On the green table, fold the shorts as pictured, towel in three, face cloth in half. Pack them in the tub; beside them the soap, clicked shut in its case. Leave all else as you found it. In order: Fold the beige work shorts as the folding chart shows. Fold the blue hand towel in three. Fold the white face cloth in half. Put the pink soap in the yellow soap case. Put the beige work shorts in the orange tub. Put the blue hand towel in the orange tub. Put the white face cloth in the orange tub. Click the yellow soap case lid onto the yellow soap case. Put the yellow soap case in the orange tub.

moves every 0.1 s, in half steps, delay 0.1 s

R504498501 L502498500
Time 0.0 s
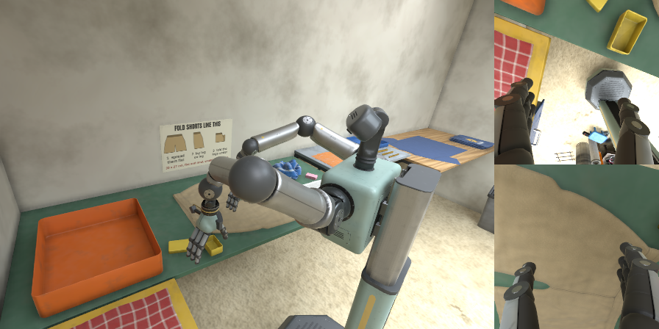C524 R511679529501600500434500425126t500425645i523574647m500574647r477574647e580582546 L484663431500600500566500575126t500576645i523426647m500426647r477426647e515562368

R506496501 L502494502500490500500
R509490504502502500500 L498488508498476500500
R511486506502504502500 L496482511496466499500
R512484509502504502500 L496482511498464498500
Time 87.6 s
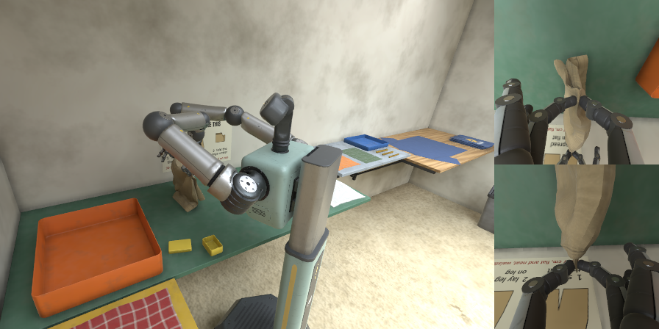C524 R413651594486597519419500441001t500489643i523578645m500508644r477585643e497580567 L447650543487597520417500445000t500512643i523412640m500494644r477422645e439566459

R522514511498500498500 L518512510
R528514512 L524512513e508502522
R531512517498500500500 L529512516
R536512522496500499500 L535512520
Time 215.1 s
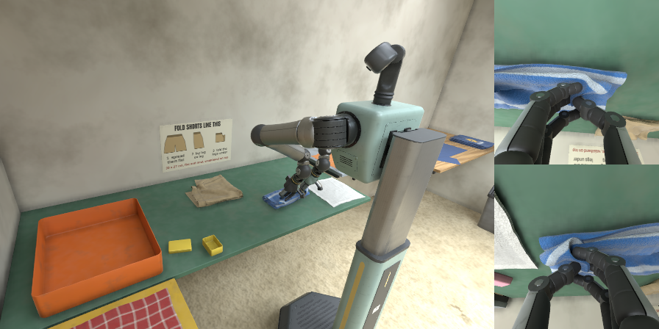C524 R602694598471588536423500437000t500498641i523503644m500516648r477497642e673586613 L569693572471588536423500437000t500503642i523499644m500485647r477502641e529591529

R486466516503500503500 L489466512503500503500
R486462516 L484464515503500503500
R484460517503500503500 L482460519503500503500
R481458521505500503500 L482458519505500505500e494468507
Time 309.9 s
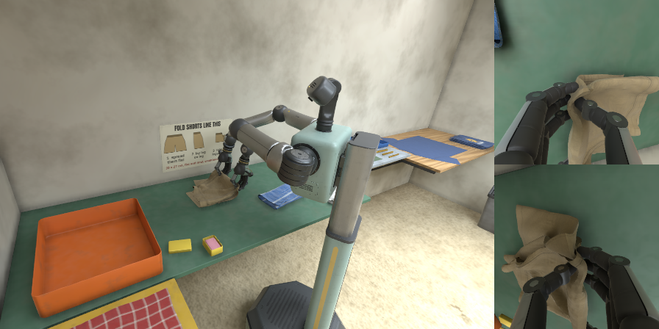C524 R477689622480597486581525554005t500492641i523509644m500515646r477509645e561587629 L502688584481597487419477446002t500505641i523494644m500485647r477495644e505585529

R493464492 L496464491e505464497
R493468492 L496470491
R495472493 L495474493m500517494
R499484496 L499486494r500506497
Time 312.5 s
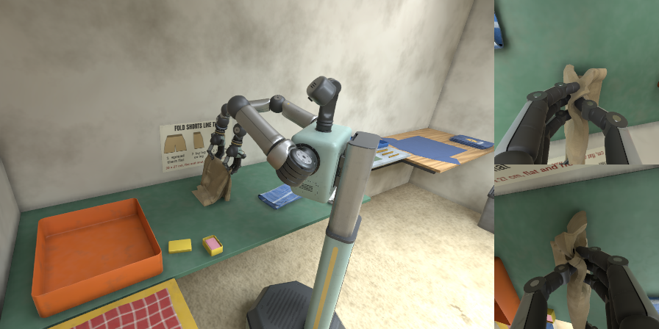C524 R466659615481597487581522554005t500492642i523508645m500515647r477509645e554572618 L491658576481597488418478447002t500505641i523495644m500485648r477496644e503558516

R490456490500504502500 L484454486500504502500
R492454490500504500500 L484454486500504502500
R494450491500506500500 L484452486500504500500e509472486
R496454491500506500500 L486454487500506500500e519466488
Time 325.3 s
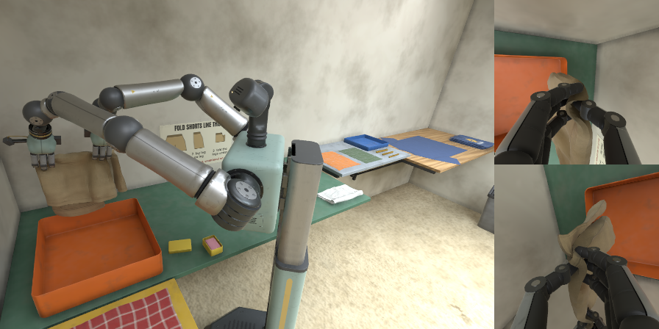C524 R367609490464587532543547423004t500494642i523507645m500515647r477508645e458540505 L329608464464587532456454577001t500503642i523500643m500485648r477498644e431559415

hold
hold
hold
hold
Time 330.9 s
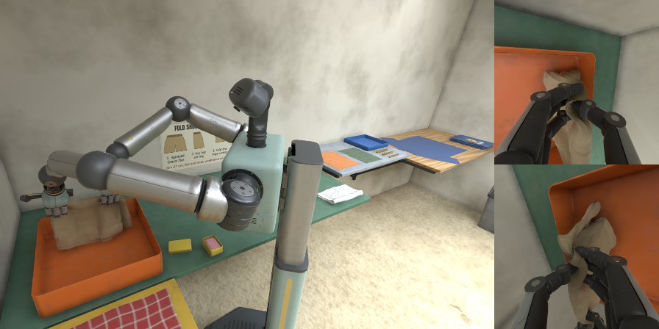C524 R371658485463585537542551425004t500494642i523506645m500515647r477507645e444562504 L332657459463585536458450575001t500503642i523500643m500485648r477498644e422576392

R514520484 L514522484498500498500
R514520484498498498500 L514522484497500495500
R514522484498498498500 L514520484
R511520488498500498500 L511516486498498498500
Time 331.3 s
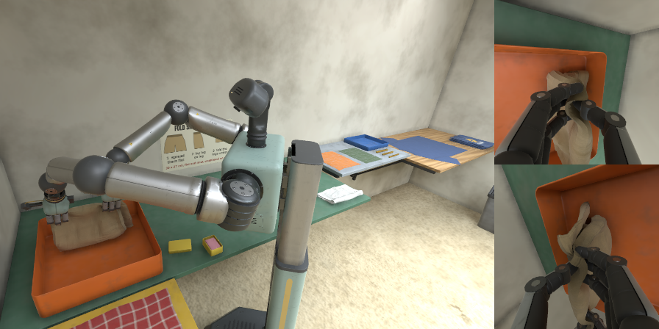C524 R373663481465587535544548424004t500494642i523506645m500515647r477507645e443565503 L335663455465587535457452576001t500503642i523500643m500485648r477498644e422577390

R510516490498500498500 L511516488
R508510493
hold
hold
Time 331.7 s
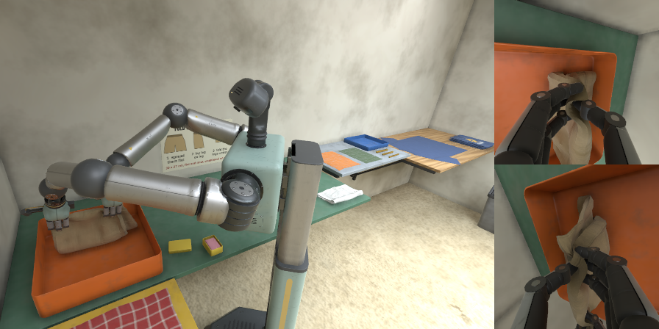C524 R375667478466588534545547424004t500494642i523506645m500515647r477507645e443567501 L336666453466588534455453576001t500503642i523500643m500485648r477498644e422578388

L504498501
hold
hold
hold
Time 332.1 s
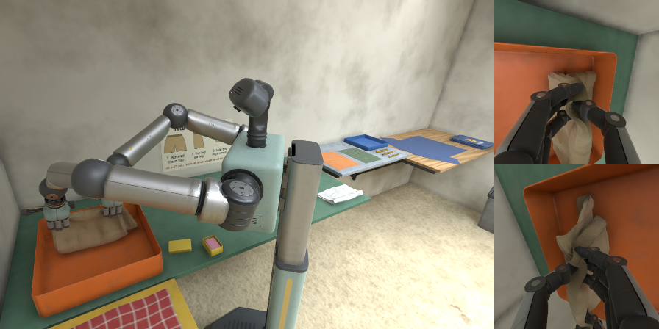C524 R375667478466588534545547424004t500494642i523506645m500515647r477507645e443567501 L336666453466588534455453576001t500503642i523500643m500485648r477498644e422578388

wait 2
R508504493 L508504493500500498500
R513512486500500498500 L513512486
R516516481e498514479 L515516479498500498500
R515516479498500498500e498512479 L515516477498500498500
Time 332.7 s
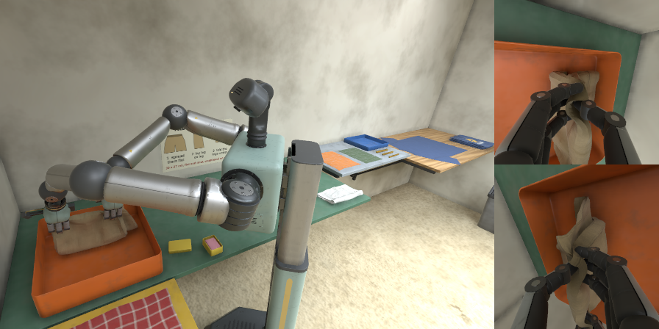C524 R376669476467588534545547424004t500494642i523506645m500515647r477507645e442568500 L338668451467588534455453576001t500503642i523500643m500485648r477498644e422579386

R517516477497500497500 L517514477499500496500e499516484
R520514476497500495500 L519514478499500496500e497524483
R520514474497498495500 L520514476497500495500e499518484
R520514474497498495500 L520512472495500495500
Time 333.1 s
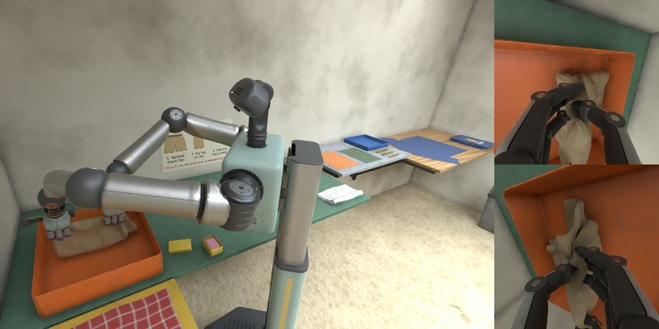C524 R379673471470589533546544423004t500494642i523506645m500515647r477507645e442570496 L341672445470589533454456577001t500503642i523501643m500485648r477498644e422581381

R522516472495500495500 L521514470495500495500
R522516472495500495500 L523514470495498495500
R520516472495500495500 L523516470495498495500
R521518470495500495500 L521518470495500495500
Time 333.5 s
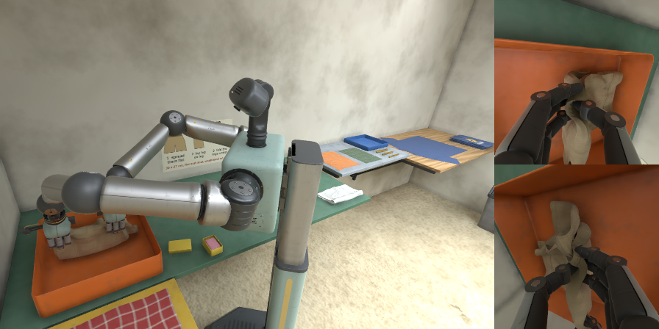C524 R383677464473591530549540422004t500494642i523506645m500515647r477507645e442573494 L345676439473591530451460578001t500503642i523501643m500485648r477498644e423582377

R523520470495500495500 L521520470495500495500
R523520470495500495500 L523520470495500495500
R522520472497500495500 L522520472497500495500
R522522474497498495500e496536491 L522520472497500495500e502522482
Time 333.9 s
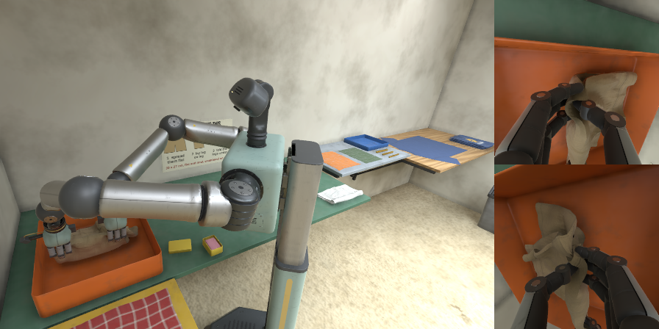C524 R388682457477593527550535421004t500494642i523506645m500515647r477507645e442576491 L349681432477593527450465579001t500503642i523501643m500485648r477498644e424582373

R522524474495498495500m500483494 L520522472495500495500e501524486
R520524476495500495500 L520522474495500495500
R520522474495500495500t500517491 L522522476495500495500
R522522474495500495500 L522522474495500495500
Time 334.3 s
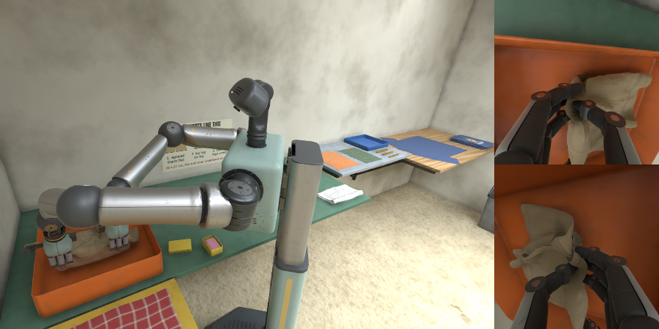C524 R392687451480595524552531420004t500494642i523506645m500515647r477507645e441582489 L353686426480595524449469580001t500503642i523501643m500485648r477498644e425585369

R520522476495500495500 L520522474495500495500
R519522478r500492496 L517522477497500495500
R519522478497500495500t500517490 L517520477497500495500
R517518479495500495500 L517518477497498495500
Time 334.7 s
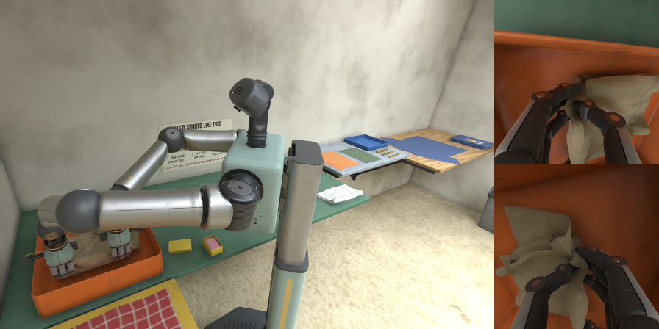C524 R396693445484596522553527419004t500494642i523506645m500515648r477507645e442586485 L357692420484596521448473581001t500503642i523501643m500485648r477498644e425587367

R517516479495500495500 L519516479497498493500
R518516481497500495500 L519516479495500493500e499524494
R516514481497500495500e500530490 L516514481
R516512483497500497500e499530496 L514512483497500497500
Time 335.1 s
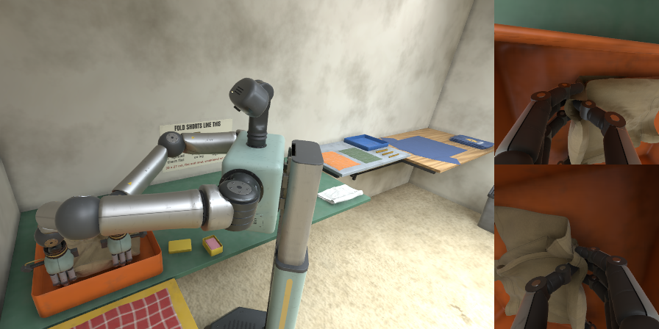C524 R399697441487597519554523419003t500494642i523506645m500515648r477507645e442590483 L360696415488597519446477581000t500503642i523501643m500485648r477498644e426590365

R510508492 L508506490
Rr500492497 L505500497498500500500
hold
hold
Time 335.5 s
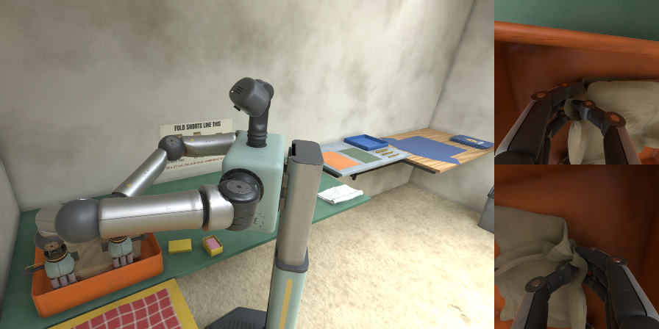C524 R400698439488598518554521418003t500494642i523506645m500515648r477507645e442594482 L362697413489598518446479582000t500503642i523501643m500485648r477498644e426591364

hold
R504498499497500497500t500517491 L504500499496500499500m500520492
R505498495493500494500t500511494i500496498m500486495r500495498 L505498495493500496500t500490495i500499500m500517494r500503499
R508498493491500494500t500498500i500504500m500495497r500503500 L508498493491500494500t500503501i500491503m500508497r500494502
R509498494491500496500t500493503i500505502m500496499r500505502 L508498493491500494500t500508503i500490504m500506498r500493503
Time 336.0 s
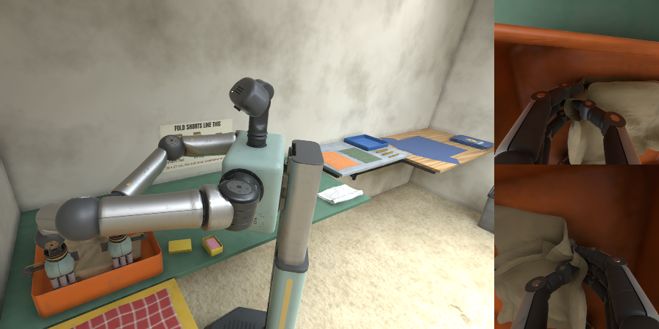C524 R400698438491598515554517418004t500494642i523507645m500515648r477507645e442594483 L362697412490598515446482582001t500503642i523500643m500485649r477498644e426590365

R509498494491500496500t500488503i500509502m500501499r500509502 L508498493493500496500t500513503i500486504m500502498r500489502
R508498491493500494500t500491502i500506501m500499499r500506501 L508498491493500496500t500510503i500491503m500505498r500493502
R508498491491500494500t500489501i500506500m500503499r500506500 L510498492491500494500t500511502i500490502m500500498r500493501
R508496493489500494500t500495501i500501500m500501500r500501500 L509496494488500491500i500497500m500500499r500498500e489508532
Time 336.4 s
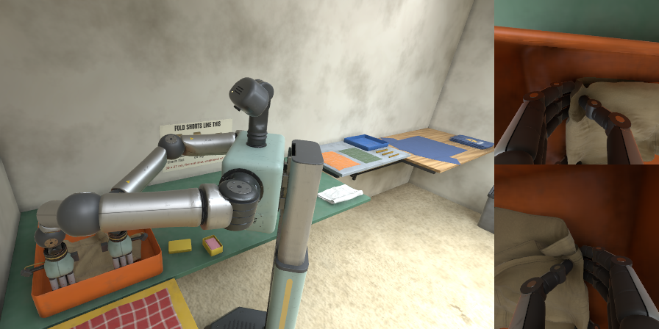C524 R402698435494599509555510417013t500484645i523515647m500514647r477515647e441594486 L364697410494599509445489583007t500513645i523488647m500488647r477488647e425590368

R507496495488500491500t500496500i500503500m500504500r500503500 L508494493488500491500t500509501i500497500m500495500r500496500
R509494494488500491500t500499500 L509494494487500493500t500503500i500500499m500497501r500499500
R510490492489500494500t500497499i500505500m500506500r500505500 L508490490489500494500t500503500i500497500m500495501r500496500
R510488490493500496500t500500499i500502500m500502500r500502500 L510488492491500494500t500499499i500498499m500497500r500498499
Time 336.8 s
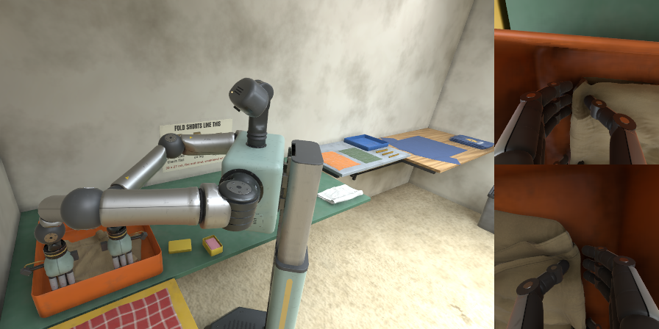C524 R403697433500600500555500416021t500479645i523518647m500518646r477517647e440595491 L365697408500600500445500583018t500521646i523484647m500485646r477485647e423590373

R508482491495500497500t500497500i500504500m500504500r500504500 L508482491t500502499i500495500m500495500r500495500
R507476495495500497500t500499500i500502500m500501500r500502500 L507476495496500499500t500499499i500499500m500498500r500498500
R504466501498500500500t500495500i500505500m500505500r500505500 L504464499498500500500t500503500i500496500m500496500r500495500
R501456506502500502500t500498500i500502500m500501500r500502500 L501454504502500500500t500501500i500498500m500498500r500498500
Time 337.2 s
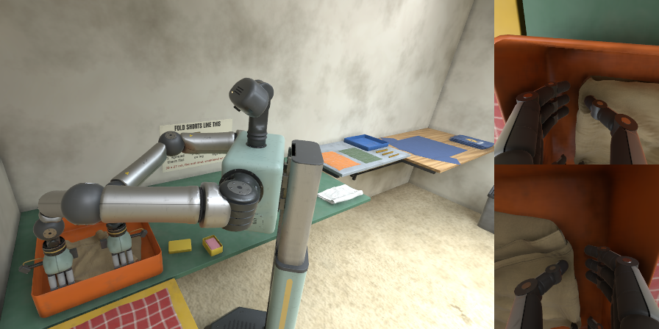C524 R405693432503600496555495417026t500478645i523521647m500521646r477521647e439593493 L366693406502600496445504583022t500521645i523481647m500481647r477481647e423588375

R497442512505500503500t500495500i500504500m500504500r500504500 L498442510505500503500t500505500i500495500m500495500r500495500
R494434517507500504500t500498500i500501500m500501500r500501500 L493432515507500506500t500501500i500499500m500498500r500499500
R489426524509500506500t500495500i500504500m500505500r500504500e508446493 L487426524509500506500t500504500i500496500m500496500r500496500
R483420533511500506500t500499500i500501500m500501500r500501500e514428491 L483422533511500506500t500501500i500499500m500499500r500499500
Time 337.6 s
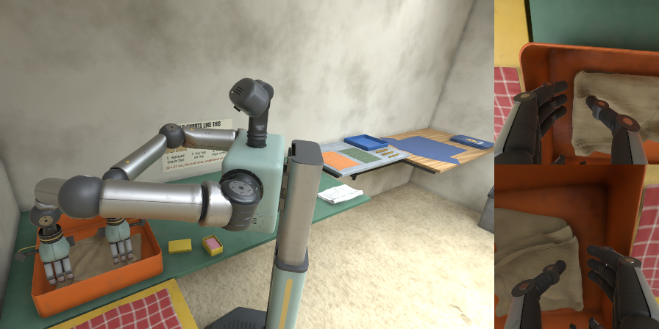C524 R403681434500600500555500417033t500474645i523524647m500524647r477524647e439586494 L364680408499600501445499583029t500524645i523478647m500478647r477478647e424581372

R477422540512500509500t500496500i500505500m500504500r500505500e516434493 L477422540511500506500t500505500i500495500m500496500r500495500
R477432542512500509500t500493500i500507500m500507500r500507500e515446495 L476430544510500508500t500507500i500493500m500493500r500493500
R485460530t500491500i500509500m500509500r500509500e511464494 L485458530t500510500i500490500m500490500r500490500
R496486511e504492493 L497486512t500509500i500491500m500491500r500491500
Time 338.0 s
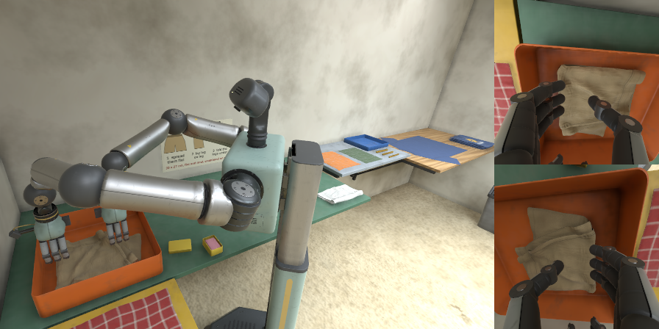C524 R398666442494599508555510417043t500469645i523530647m500530647r477530647e442571494 L359665417494599509445490583038t500529645i523472647m500473647r477472647e426574373

Re501502494
hold
hold
hold
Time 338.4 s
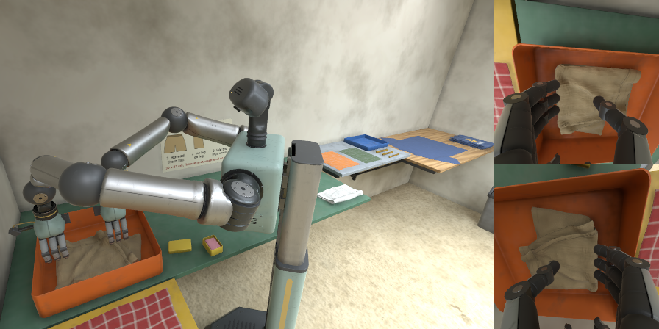C524 R397665442494599509555511417053t500464645i523535647m500535647r477535647e443569494 L359664417494599509445490583052t500536645i523465647m500466647r477465647e426574374

hold
L501496504
L503496507
hold
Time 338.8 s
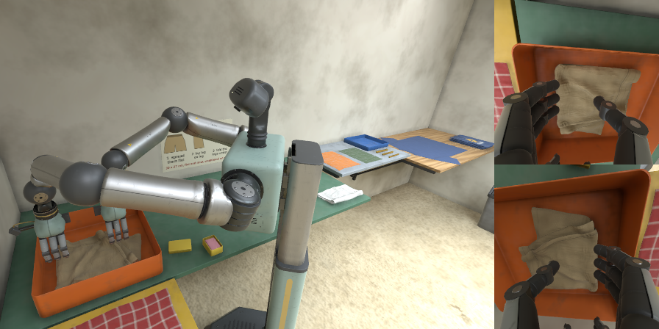C524 R397665443494599509555511417054t500464645i523535647m500535647r477535647e443569494 L359664417494599509445490583053t500536645i523465647m500466647r477465647e426574374

R503498503
hold
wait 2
B497497498
B492492493
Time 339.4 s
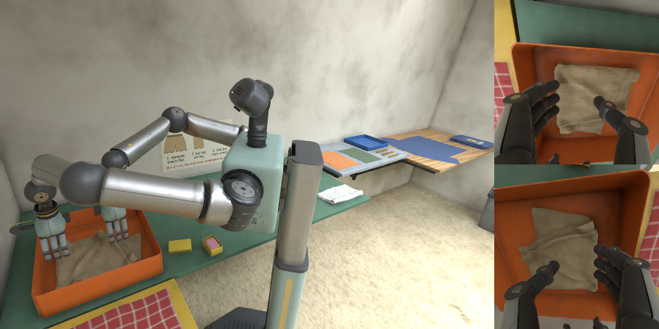C524 R397665443494599509555511417054t500464645i523535647m500535647r477535647e443569494 L359664418494599509445490583053t500536645i523465647m500466647r477465647e426574374

B485487487
B479481482
B474476477
B468471472
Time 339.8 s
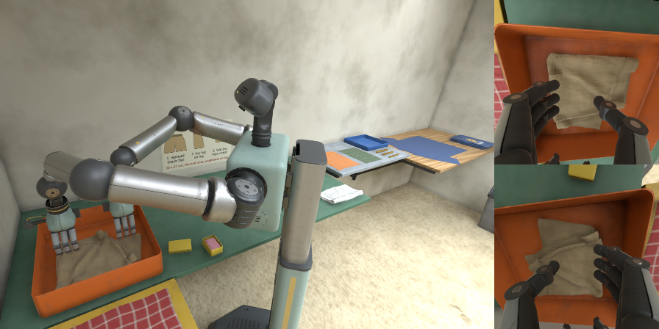C524 R403665451495599509552511415054t500464645i523535647m500535647r477535647e451569502 L364664428495599509448489585053t500536645i523465647m500465647r477465647e429573382

B463468468
B459464465
B456461462
B452458459
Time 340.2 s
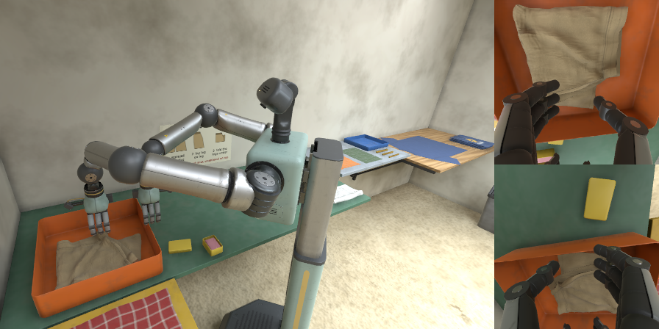C524 R421665475495599509544510411054t500464645i523535647m500535647r477535647e474569520 L380664455495599509456490589053t500536645i523465647m500465647r477465647e441573403

B449456456
B448455455
B446454453
B447454454
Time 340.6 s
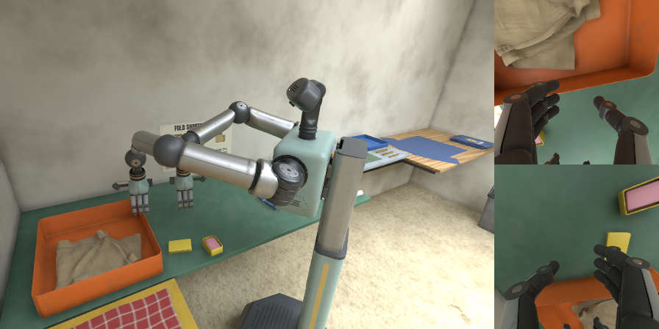C524 R450665504497599510532510406054t500464645i523535647m500535647r477535647e508569542 L407664490496599510468490594053t500536645i523465647m500465647r477465647e460574431

B447454454
B448455455
B450457457
B453459459
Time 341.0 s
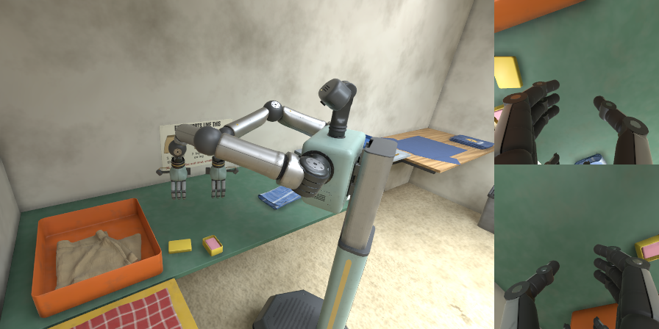C524 R485665531498599510518510402054t500464645i523535647m500535647r477535647e547569560 L440664523498599510482490598053t500536645i523465647m500465647r477465647e484574457

B456461462
B459464465
B464468469
B470473473
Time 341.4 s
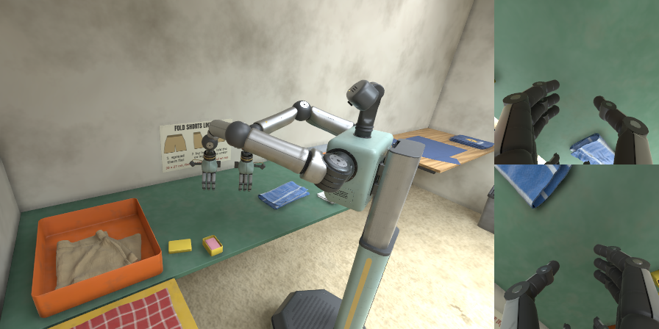C524 R517665550499599510507510401054t500464645i523535647m500535647r477535647e582569571 L471664547499599510493490599053t500536645i523465647m500465647r477465647e508574476

B475477478
B480482482
L498500498 B486487488
B492493493
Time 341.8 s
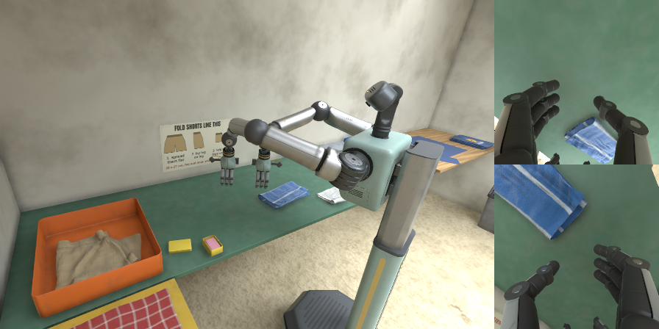C524 R537665559500599510500510401054t500464645i523535647m500535647r477535647e603569576 L492664560500599510500490599053t500536645i523465647m500465647r477465647e522574487

hold
hold
hold
hold
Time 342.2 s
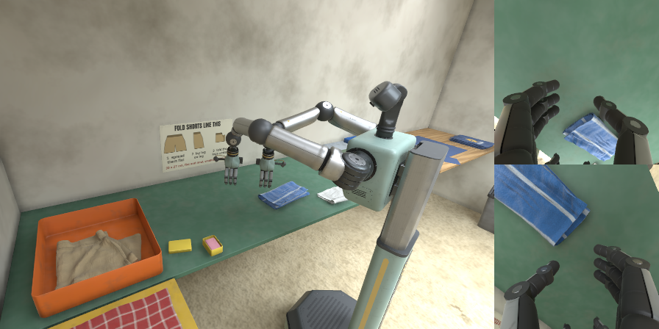C524 R540665561500599510498510401054t500464645i523535647m500535647r477535647e607569577 L495664561500599510502490599053t500536645i523465647m500465647r477465647e525574488

hold
hold
hold
hold
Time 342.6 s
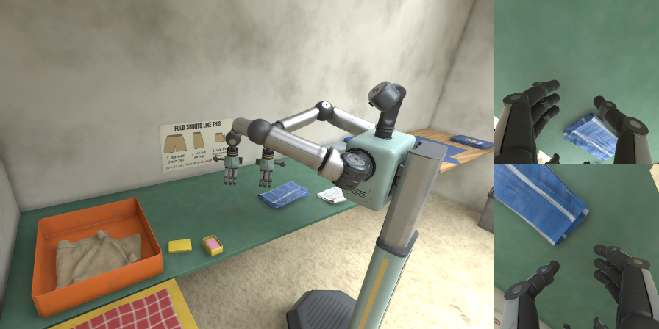C524 R541665560500599511498511401054t500464645i523535647m500535647r477535647e607569577 L495664561500599510502490599053t500536645i523465647m500465647r477465647e525574488

hold
hold
hold
hold
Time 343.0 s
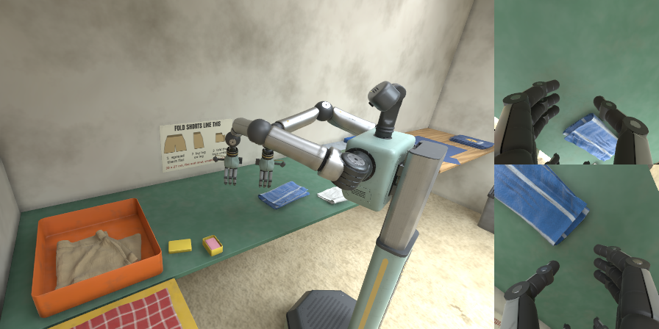C524 R540665560500599511498511401054t500464645i523535647m500535647r477535647e607569577 L495664561500599510502490599053t500536645i523465647m500465647r477465647e525574488

hold
R530498515502492500500 L528498502502492500500
R555500530502484500500t500498500i500501500m500501500r500502500 L553502503502484500500t500502500i500499500m500498500r500499500
R572502538502480500500 L569504504502482500500
R577504541502480500500i500502500m500502500 L576504506504480501500
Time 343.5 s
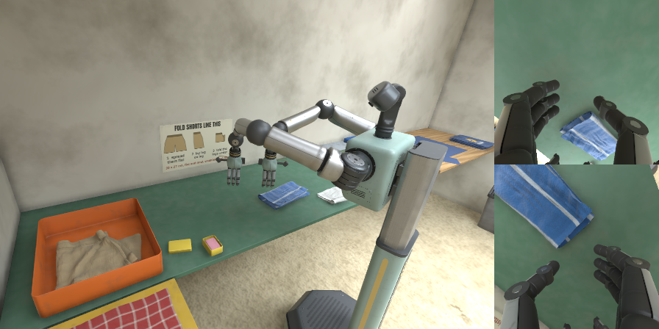C524 R546665563499599512504512401054t500463645i523535647m500535647r477535647e611567583 L500665562499599511496489599053t500536645i523465647m500465647r477465647e524574486

R581506544504478501500 L581506505504476501500t500502500i500498500m500498500r500498500
R581508544504476499500t500499500i500502500m500502500r500501500e553482558 L583508504504476501500m500499500
R582510546504474499500t500498500i500502500m500502500r500502500e556482555 L583510504504476501500t500502500i500497500m500498500r500498500
R584510547504474501500 L587510504504474501500i500498500
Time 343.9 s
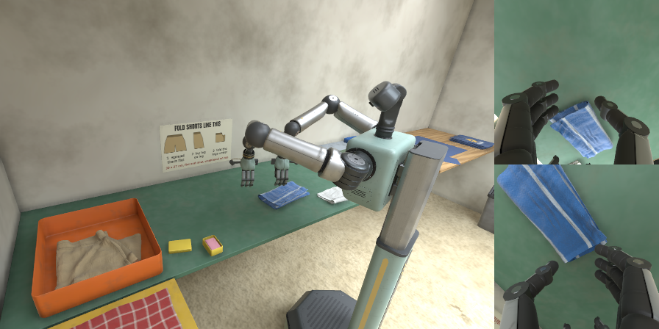C524 R562667573497599514521514403057t500462645i523536647m500537647r477536647e622563597 L516666563496599513479486597057t500538645i523464647m500463647r477464647e523575483

R582510546504476501500t500497500i500502500m500502500r500502500 L587512504506474501500t500502500i500498500m500498500r500498500
R580514546504476501500t500498500 L587514504506476501500
R574514545504476501500t500498500i500502500m500502500r500502500 L583516504504478501500t500503500i500498500m500498500r500497500
R571516542506478501500e558498537 L579516505504478501500t500502500r500498500
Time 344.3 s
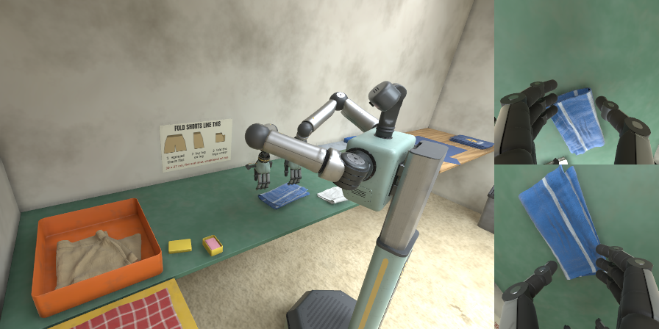C524 R580670583493599515539517409061t500460645i523538647m500538646r477538647e636561610 L535669564493598516462482591060t500539645i523462647m500462647r477462647e523578485

R563518538506480501500t500498500i500502500m500502500r500502500 L575518504504478501500t500503500i500498500m500498500r500498500
R556518535504482501500 L567518502504480501500t500502500
R551518529502484502500t500498500i500502500m500502500r500502500 L562520499504484501500t500502500i500498500m500498500r500498500e514510538
R546518526502486502500 L555520500503486503500e516504538
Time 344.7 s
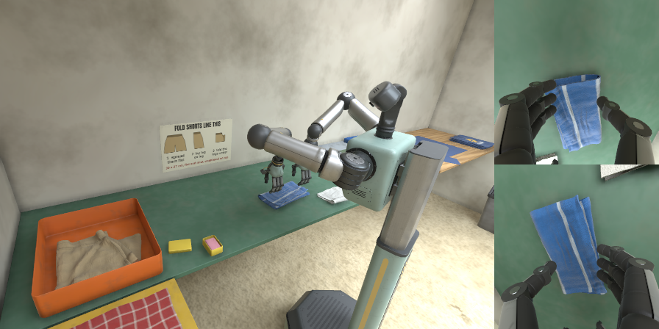C524 R593674592489598517552521417064t500459645i523540647m500540646r477540647e649562617 L550673565489598517448480583064t500542645i523460647m500460647r477460647e525580493

R538520522504488501500t500498500i500502500m500502500r500502500e539526527 L549518500503488503500t500502500i500498500m500498500r500498500e520496539
R531520519504488501500e535538528 L541518499502490500500e521490535
R526518514502490500500t500498500i500502500r500502500e530534523 L533520499502490500500m500498500e518496530
R520518510502494500500m500501500 L527520498502492500500i500499500r500499500
